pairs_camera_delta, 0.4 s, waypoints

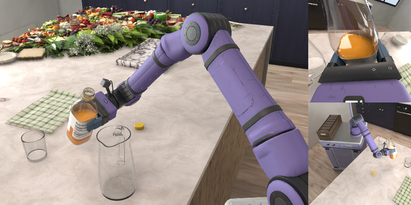R -232 49 1172, -75 44 -50, -64 -68 36, 73. Camera 792, -2 -88 -48

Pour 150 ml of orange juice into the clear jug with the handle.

position x=+0 y=-3 z=-33 rotation rx=+11.7 ry=-7.8 rz=+8.8 grip=-2
